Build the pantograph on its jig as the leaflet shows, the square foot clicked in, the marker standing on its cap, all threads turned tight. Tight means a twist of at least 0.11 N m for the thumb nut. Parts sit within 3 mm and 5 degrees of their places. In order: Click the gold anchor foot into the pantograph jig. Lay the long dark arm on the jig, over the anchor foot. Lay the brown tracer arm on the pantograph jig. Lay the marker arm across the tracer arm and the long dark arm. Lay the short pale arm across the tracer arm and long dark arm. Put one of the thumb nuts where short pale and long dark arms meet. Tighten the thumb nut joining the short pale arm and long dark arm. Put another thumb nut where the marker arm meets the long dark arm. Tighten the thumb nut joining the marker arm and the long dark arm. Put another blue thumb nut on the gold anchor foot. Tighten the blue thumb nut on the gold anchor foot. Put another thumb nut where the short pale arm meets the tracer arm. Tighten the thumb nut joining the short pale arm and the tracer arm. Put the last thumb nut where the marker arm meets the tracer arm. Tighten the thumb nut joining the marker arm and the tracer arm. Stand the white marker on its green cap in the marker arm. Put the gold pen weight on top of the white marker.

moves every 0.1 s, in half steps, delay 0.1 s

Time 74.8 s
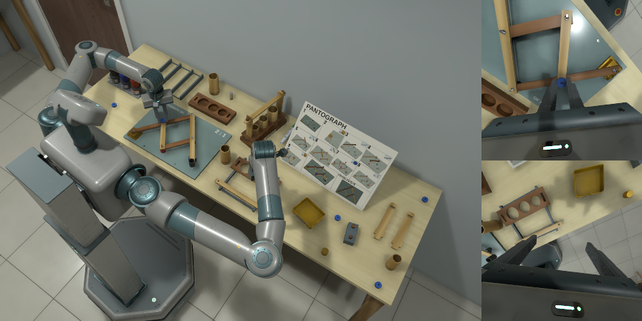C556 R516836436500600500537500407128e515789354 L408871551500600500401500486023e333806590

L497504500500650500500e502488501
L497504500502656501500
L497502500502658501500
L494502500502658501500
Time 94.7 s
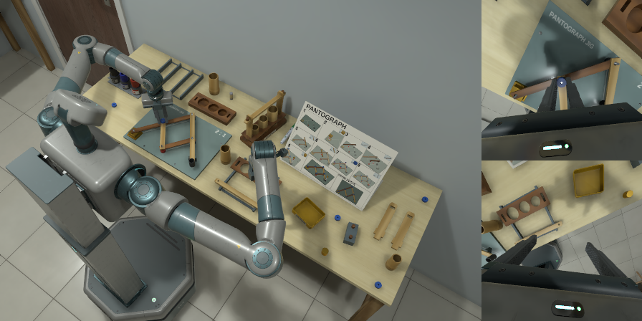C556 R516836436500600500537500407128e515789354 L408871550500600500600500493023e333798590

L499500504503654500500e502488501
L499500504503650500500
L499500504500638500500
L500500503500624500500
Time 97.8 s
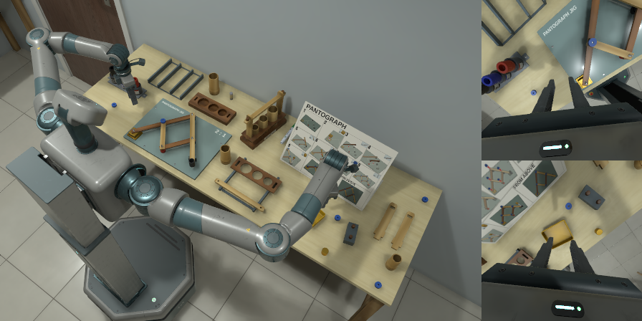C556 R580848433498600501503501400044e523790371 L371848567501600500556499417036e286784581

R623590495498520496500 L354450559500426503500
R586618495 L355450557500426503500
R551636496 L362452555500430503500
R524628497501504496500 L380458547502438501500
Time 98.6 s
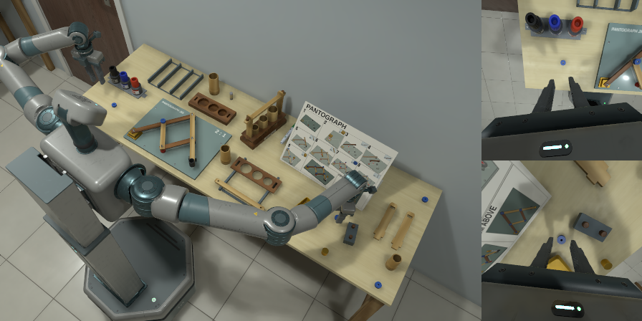C556 R598878432500600501493501400044e527800385 L336836581501600501594500465036e255789561

hold
hold
hold
hold
hold
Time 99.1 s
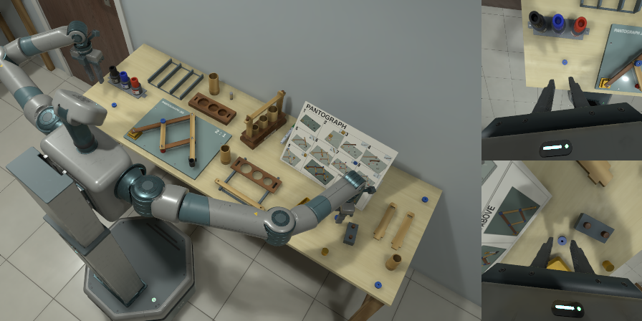C556 R598879432500600500493500400044e527800385 L336836581500600500594500466036e256789561

L497500500
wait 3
R500510497500506500500
R501522496500512500500
R500526497500512500500
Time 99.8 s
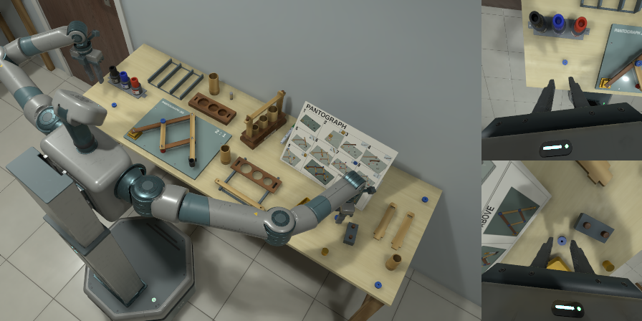C556 R598880432500600500491500400044e527801385 L336836581500600500594500466036e255789561

R501520498
R500510500
R498504499
hold
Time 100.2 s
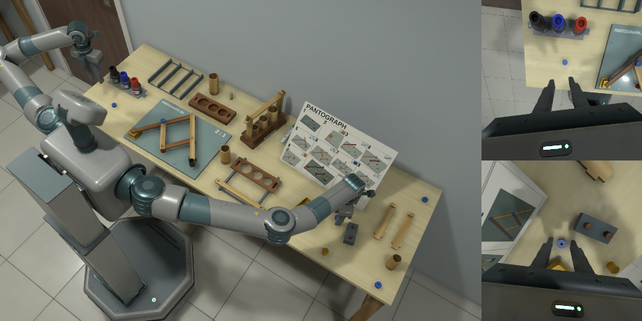C556 R598883432500600500488500401044e527802386 L336836582500600500594500466036e255789561

hold
R498498499500500500468
hold
hold
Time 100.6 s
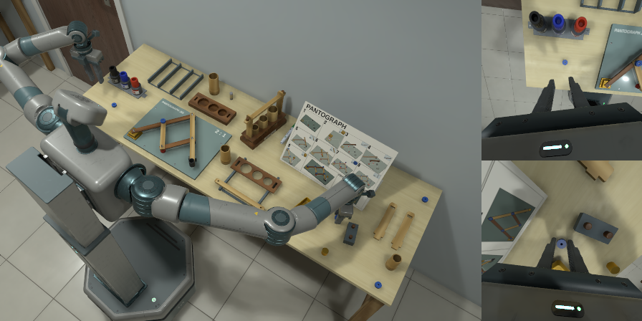C556 R598883432500600500488500401023e527802386 L336836581500600500594500466036e255789561

hold
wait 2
R498462499
R498424499
R493378502
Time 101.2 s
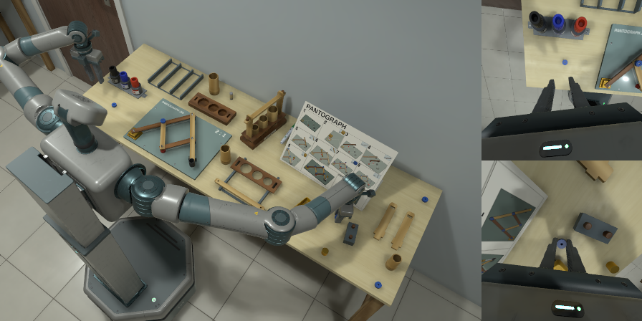C556 R598879432500600500488500401023e527800385 L336836582500600500594500466036e255789561

R485352508500496500500
R462350528500488500500
R437362549500480500500e496450489
R406396572499472502500
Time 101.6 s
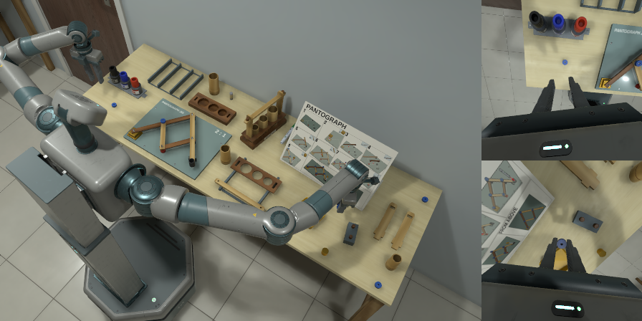C556 R594857435501600500492500400023e527793382 L336836581500600500594500466036e255789561

R385426591499464502500
R371454600499460502500
R366470606500458503500
R365480608502458501500
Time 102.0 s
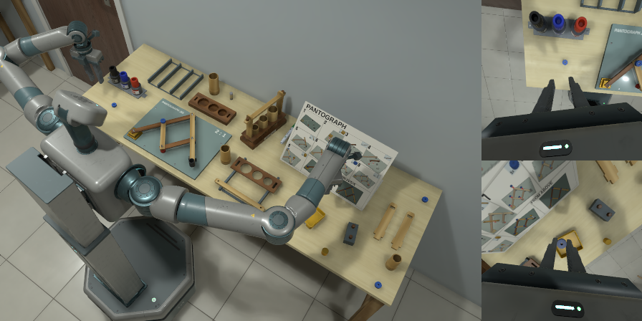C556 R576847450501600499512499401023e527790381 L336836582500600500594500466036e256789561

R362484608502456501500
R360488609502456501500e511492549
R360492609500456503500
R362494611500456503500
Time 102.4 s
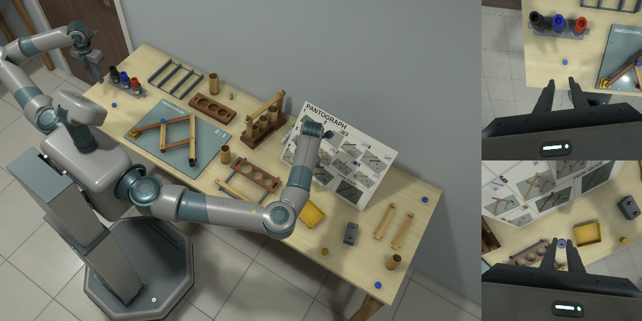C556 R555845467501600500535499406023e528789387 L336836582500600500594500466036e256789561

R362498611500456503500
R362500611500456503500
R360502609502456501500e507494602
R362504608502456501500
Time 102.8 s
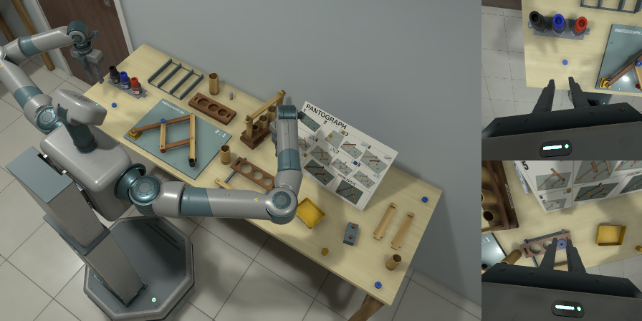C556 R534845485501600500556499417023e530788401 L336836582500600500594500466036e255789561

R363506606502456501500
R363508606502456501500
R365512608500458503500
R365514608502458501500e479500640
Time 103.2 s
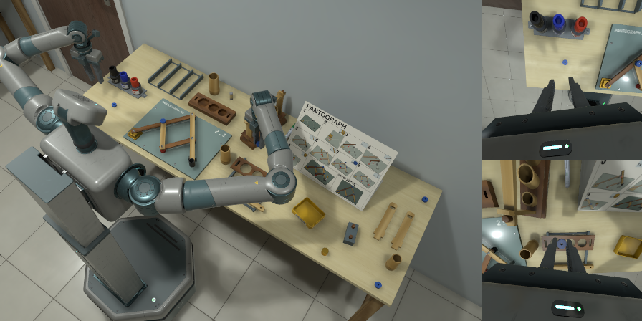C556 R512846503501600500574500433023e530788420 L336836582500600500594500466036e255789561

R365516608502458501500
R366518606502456501500
R366522606502456501500
R367526605502458501500
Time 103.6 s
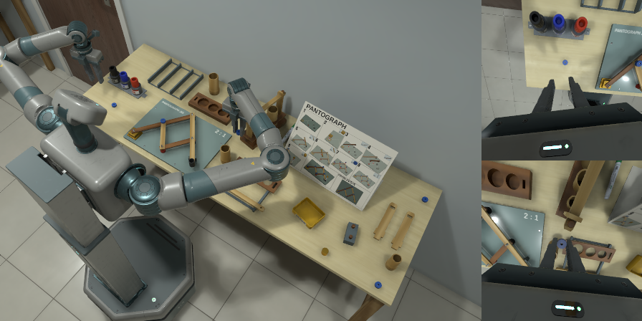C556 R491849520500600500588500452023e525789442 L336836582500600500594500466036e255789561

R367528605502458501500
R367532605502458501500
R367534605503458500500e419516639
R369536606503458500500
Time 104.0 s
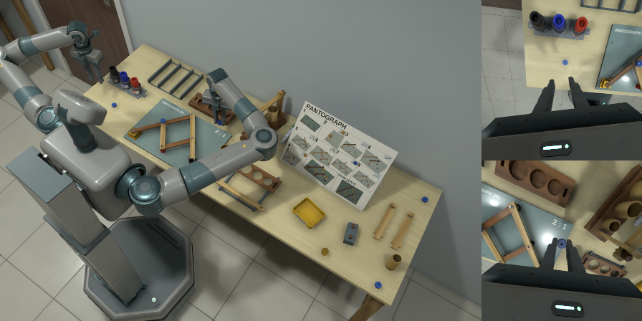C556 R471854538500600499597500474023e514791465 L336836582500600500594500466036e255789561

R370538604503458500500
R371540603503458500500
R375542598503460500500
R399544580503468500500
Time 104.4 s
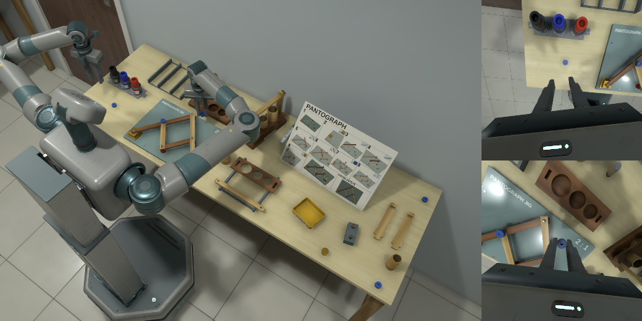C556 R450861554500600500600500497023e499794484 L336836582500600500594500466036e255788561

R427546556503476500500
R458534530
hold
R495504503500498500500
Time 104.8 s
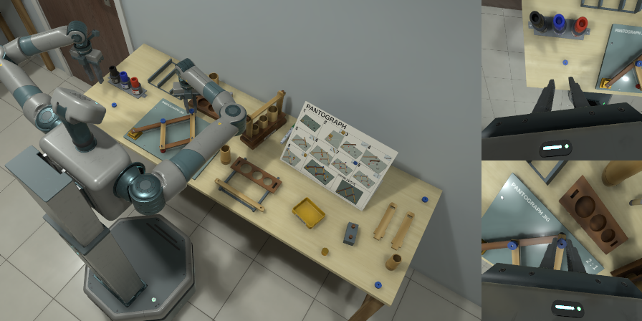C556 R441867562500600500600500507023e490798492 L336836582500600500594500466036e255788561

hold
hold
hold
R504502495
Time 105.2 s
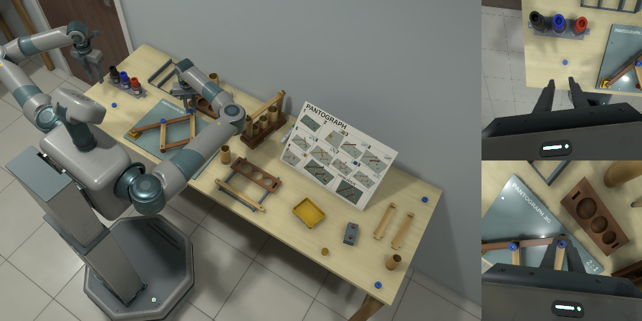C556 R441867562500600500600500507023e490798493 L336836582500600500594500466036e255788561

R505506494
R505514494
R503516497
R501518498
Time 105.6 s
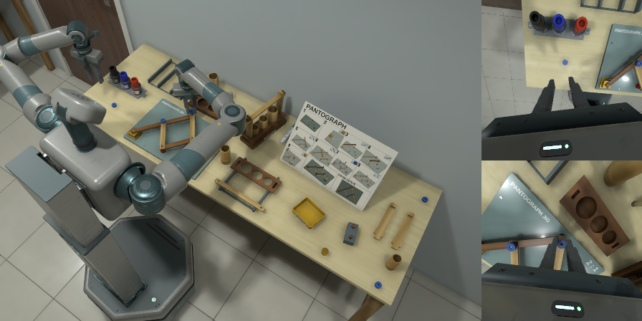C556 R441869562500600500600500507023e490799492 L336836582500600500594500466036e255788561

R501516498
hold
R500504497
hold
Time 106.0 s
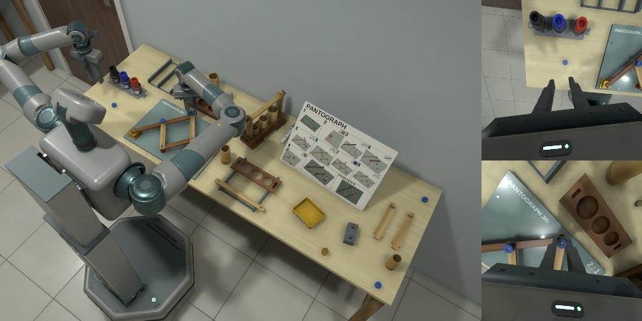C556 R441871562500600500600500507023e490800492 L336836582500600500594500466036e255788561

hold
R500502497500548500500
R500502497500594500500
R500502497500636500500
R500502497500650500500
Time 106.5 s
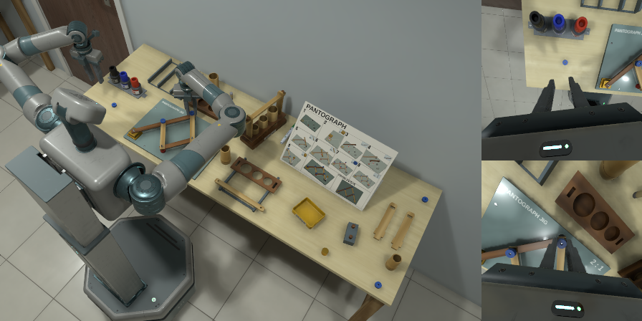C556 R441871562500600500598500480023e490801492 L336836582500600500594500466036e255788561

R500502497500656500500
R500502497500658500500
R500502497500658500500
R500502497500658500500
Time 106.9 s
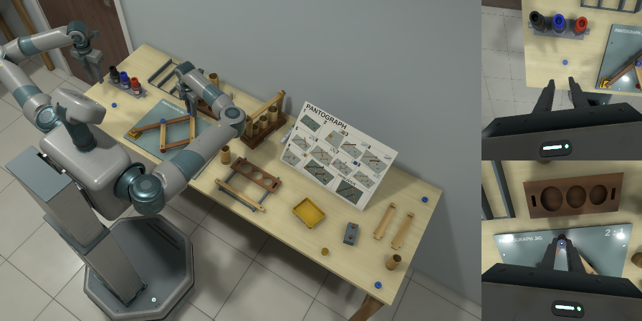C556 R441871562500600500551500414023e490802492 L336836582500600500594500466036e255788561

R500502497500658500500
R500502497502660501500
R500502497502660501500
R500502497502660501500
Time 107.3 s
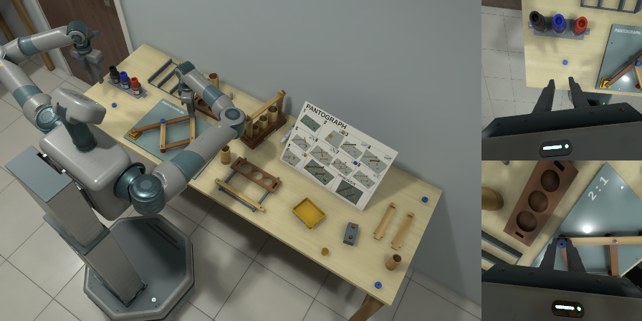C556 R441871562500600500469500405023e490804492 L336836582500600500594500466036e255788561

R500502497500658500500
R500502497500658500500
R500502497500658500500
R500502497502658501500
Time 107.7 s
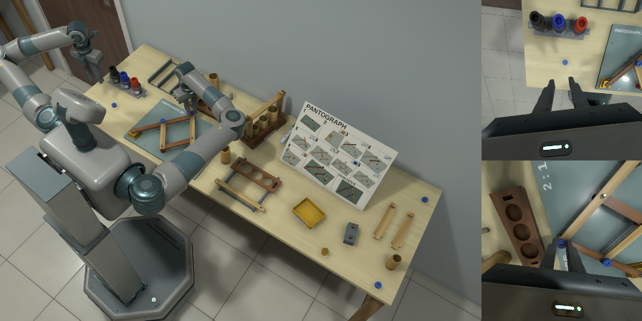C556 R441871562500600500408500461023e490806492 L336836582500600500594500466036e255788561

R501502498502658501500
R501502498502658501500
R501502498500660500500
R501502498500660500500
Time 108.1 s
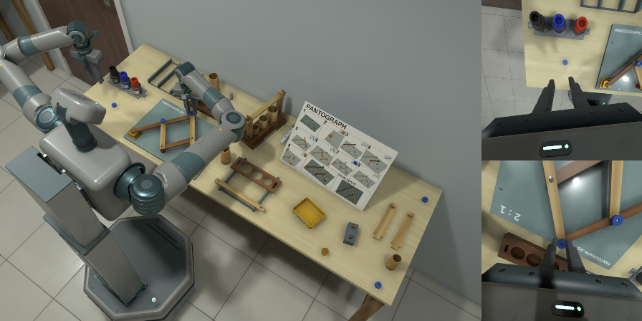C556 R441871562500600500410500544023e489808491 L336836582500600500594500466036e255788561

R501502498500656500500
R501502498500642500500
R501502498500622500500
R501502498500594500500
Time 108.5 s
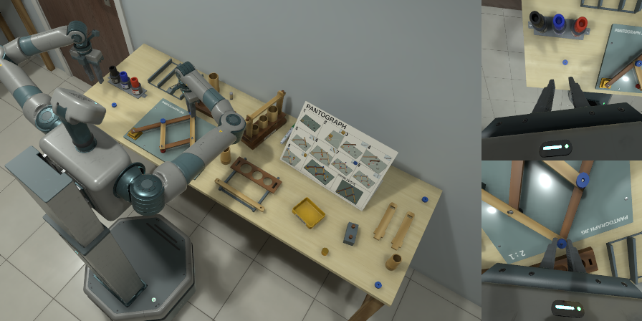C556 R441871562500600500471500596023e489811491 L336836582500600500594500466036e255788561

R501502498500568500511
R501502498501540498500
hold
hold
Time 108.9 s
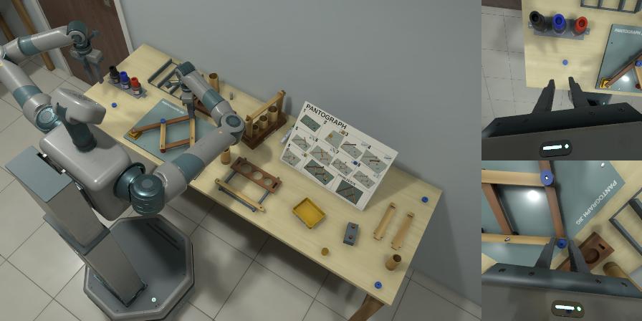C556 R442872562500600500507500600034e488812491 L336836582500600500594500466036e255788561

R498496496502494501500e503488503
R500496497502454501500e509448505
R500496497500408500500e509434505
R501496498500370500500
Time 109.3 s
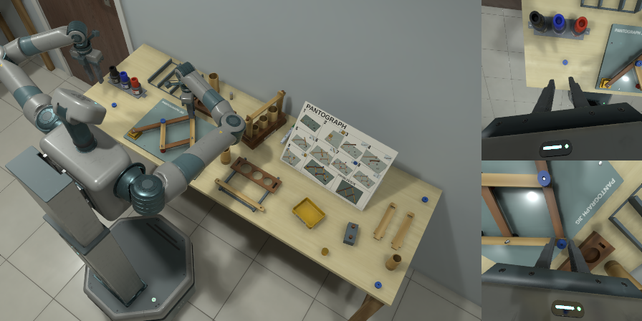C556 R441872562500600500497500600034e490807492 L336836582500600500594500466036e255788561

R501498496500352500500
R501500496500346500500
R501498498500344500500
R500498497500342500500
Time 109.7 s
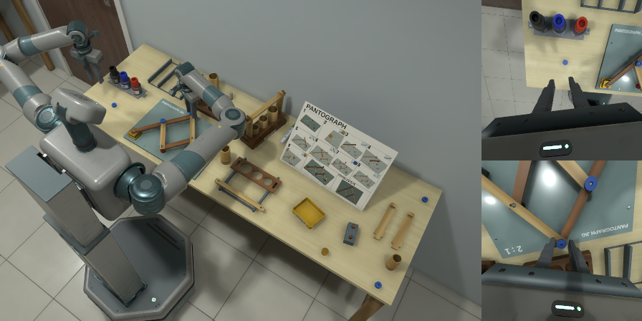C556 R441871562500600500427500569034e490802492 L336836582500600500594500466036e255788561

R500498497500342500500
R500498497500342500500
R500498497502344501500
R500498497500344500500
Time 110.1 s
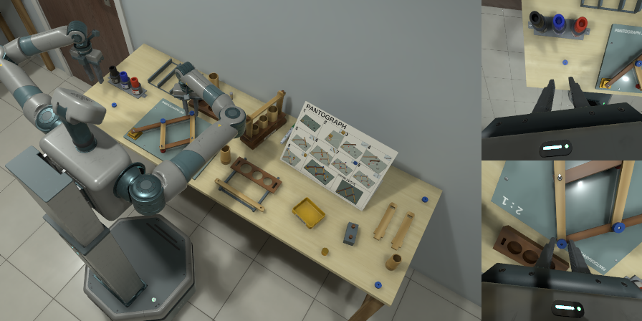C556 R441871562500600500401500490034e490801492 L336836582500600500594500466036e255788561

R500498497500344500500
R500498497500344500500
R500496497500342500500
R500496497500342500500
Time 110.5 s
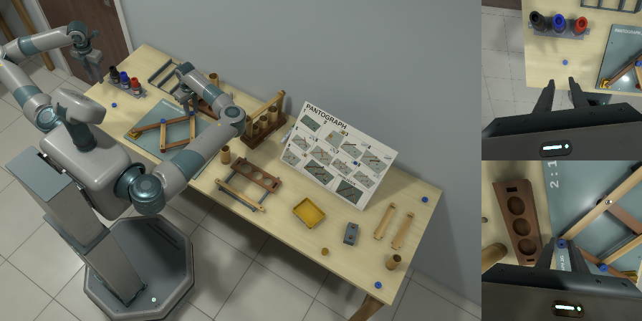C556 R441871562500600500442500419034e490800492 L336836582500600500594500466036e255788561

R500498497500342500500
R500498497500344500500
R501498498500344500500
R501498498500344500500
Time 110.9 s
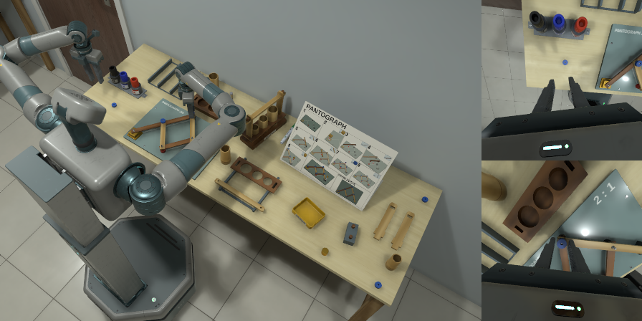C556 R441871562500600500524500403034e490799492 L336836582500600500594500466036e255788561

R501498498500344500500
R500498497500342500500
R500498497500342500500
R500498497500348500500
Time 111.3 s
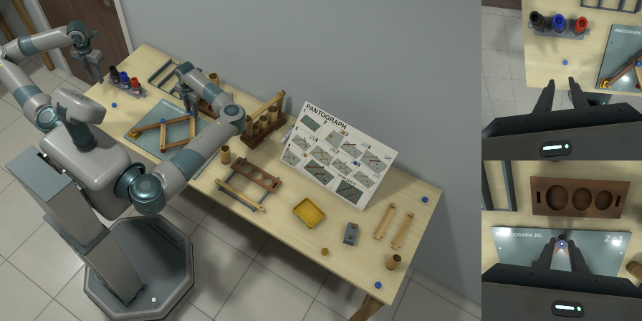C556 R441871562500600500589500454034e490798492 L336836582500600500594500466036e255788561

R500498497500386500500
R501498498500432500500
hold
hold
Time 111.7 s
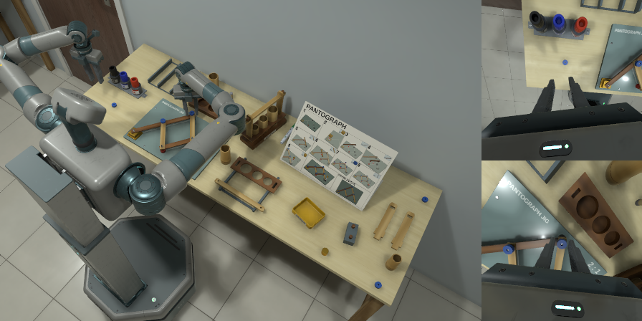C556 R441871562500600500599500512034e490797492 L336836582500600500594500466036e255788561

R501498496
hold
R501498496500500500478
hold
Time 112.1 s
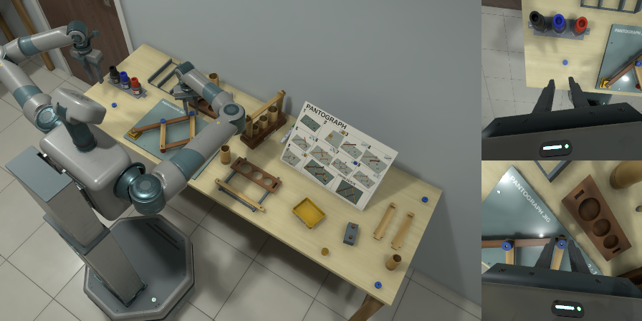C556 R441871562500600500599500514032e490797492 L336836582500600500594500466036e255788561

hold
hold
R500498497500522500500
R500498497500566500500
R500498497500612500500
